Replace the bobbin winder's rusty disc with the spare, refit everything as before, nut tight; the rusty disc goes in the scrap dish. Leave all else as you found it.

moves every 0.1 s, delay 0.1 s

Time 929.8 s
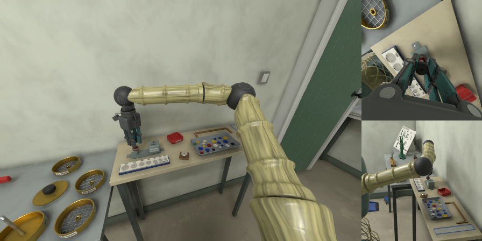C527 R442594374500600500546501589024e563535375

R497487501500510500500
R493489503500520500500e492491497
R489492506500530500500e489489496
R487494507500538500500e487486495
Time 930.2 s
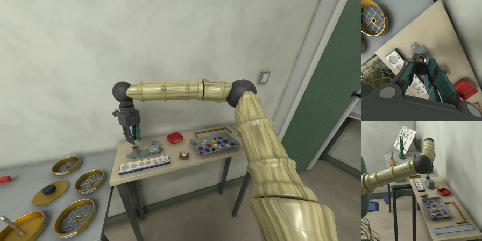C527 R440589375500600500559501581024e561532374

R487496507500542500500e486486495
R486498508500542500500e486487495
R486499508500542500500e486487494
R487500508500542500500e485487494
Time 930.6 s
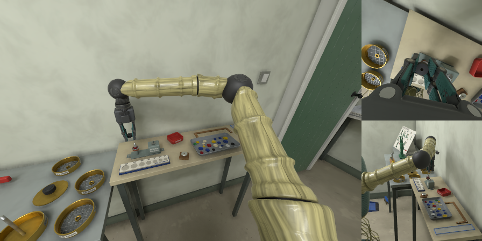C527 R435587378500600499594500533024e555526372

R487503508501542500500e485488494
R486505508501543500500e485489494
R486512508500542500500e484492496
R487520508500539501500e485495497
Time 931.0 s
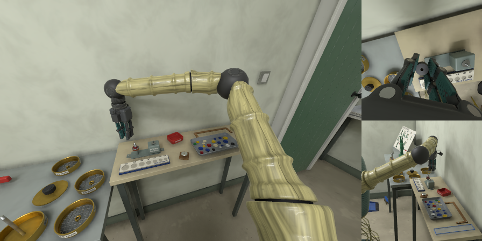C527 R429588382500600500596500471024e548521369

R490533506500531501500e487503501
R494542503500520500500e490511505
R497540501500510500500e493512506
R499531500e497512506
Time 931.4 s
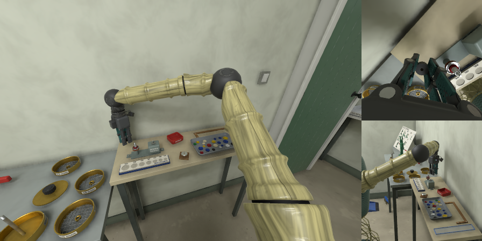C527 R425602384500600500572500431024e542522370

R500518500
R500511500
R500507500
R500506499
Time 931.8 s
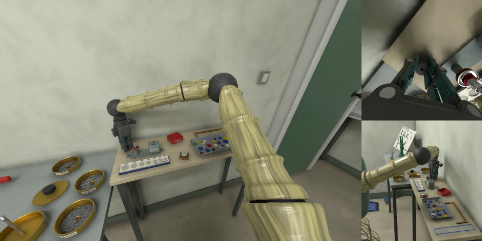C527 R424611385500600500570500429024e541526371

hold
hold
R500500500
hold
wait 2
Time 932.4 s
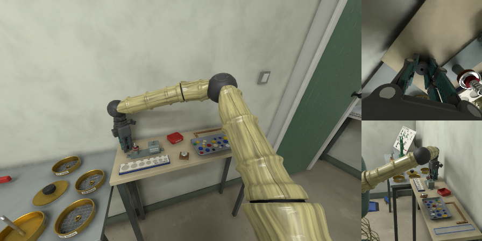C527 R424612385500600500570500429024e541526372

R500500500500500500516
hold
hold
hold
R500496499
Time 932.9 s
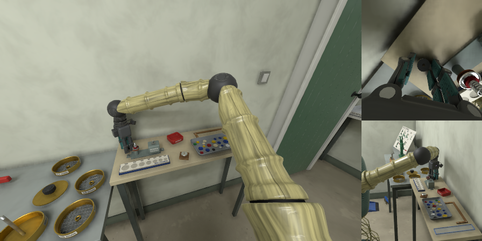C527 R424612385500600500570500429040e541526371

R500486499
R500474499
R501462499500501500500e505486493
R503456498500503500500e508484492
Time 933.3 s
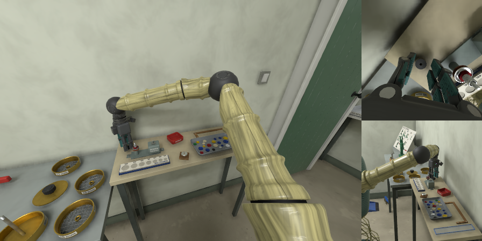C527 R424606384500600500570500429040e541523370

R509456495500507500500e513480490
R515463491500512500500e517478488
R519477487500516500500e520482489
R521490487500518500500
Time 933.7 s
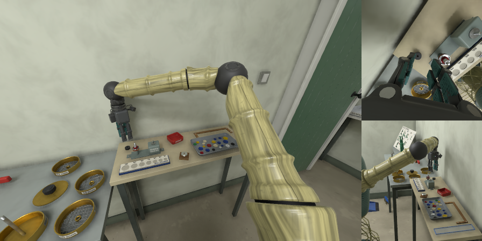C527 R428589383500600500563500422040e547515366

R522499487500518500500
R521506487499517500506
R519515488499515500500
R514521491500512500500e511501500
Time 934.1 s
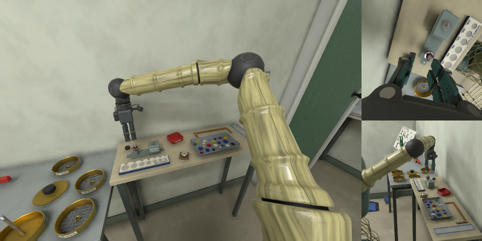C527 R438587377499600500540500408040e556509362

R508522495500507499500e505505503
R503518498
R500509499
R500502499500500500500
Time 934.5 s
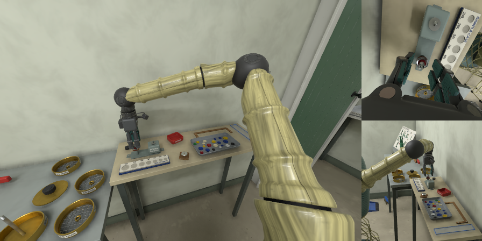C527 R442596374500600500529500404046e559510363

hold
hold
R499508499
R498515499
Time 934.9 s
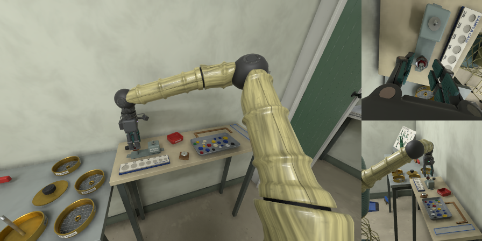C527 R442596374500600500529500404046e559510363

R499512499
hold
hold
R500500500500500500479
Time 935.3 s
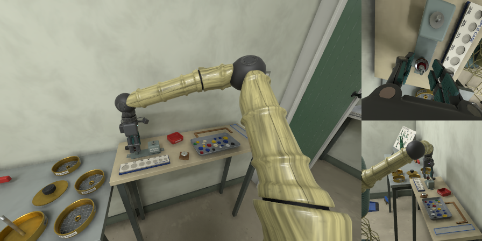C527 R442601374500600500529500404046e558511363

hold
hold
R499499499
hold
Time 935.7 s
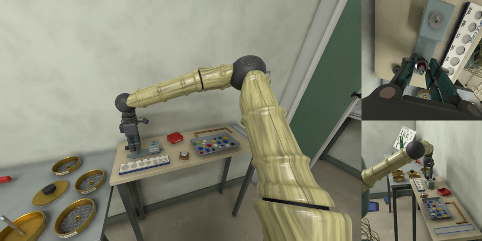C527 R442601374500600500529500404030e558511364

R500500500500500500492
hold
hold
hold
R500490499
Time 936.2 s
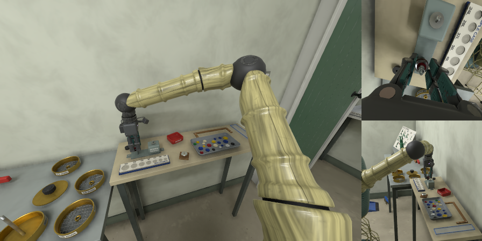C527 R442601374500600500529500404030e558511364

R500481500e503495497
R500472500e504493496
R500471501e504492494
R499475508e501494495
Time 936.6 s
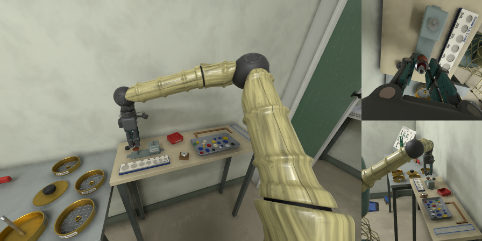C527 R442592374500600500529500404030e559510362

R497483516e497499499
R495492528e493505504
R493502536e489510508
R494516534e489514510
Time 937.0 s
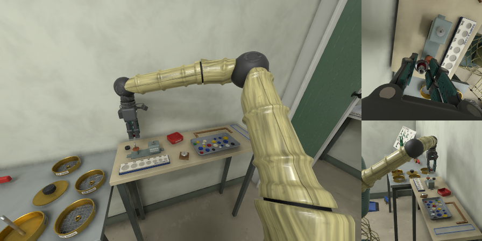C527 R440586383500600500529500404030e558509362

R495529525e491516511
R497539514e493517511
R498543506e495516510
R500538502e496514508
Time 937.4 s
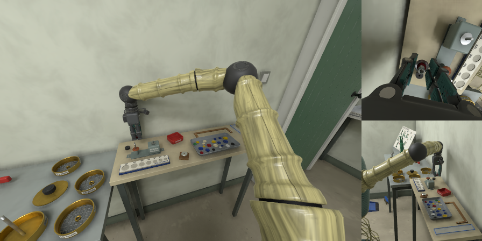C527 R438599392500600500529500404030e554516366

R500528500e497511506
R500519499
R500514499
R500508499
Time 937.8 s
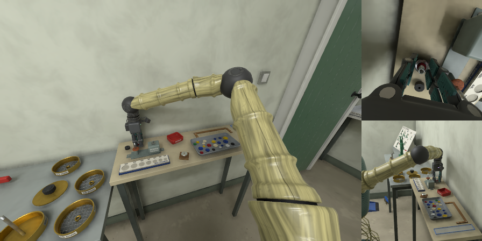C527 R438611393500600500529500404030e552521369

hold
R499500500
hold
R500500500500500500516
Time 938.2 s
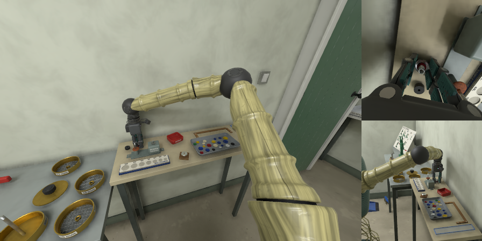C527 R438612393500600500529500404030e552521370

hold
hold
hold
R499497500
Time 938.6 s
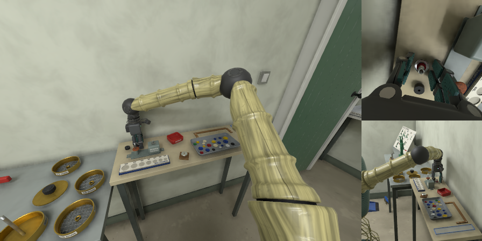C527 R438612393500600500529500404046e552521369

R499485500
R500471499e504490495
R500460498500501500500e506487492
R501456496500502500500e505483490
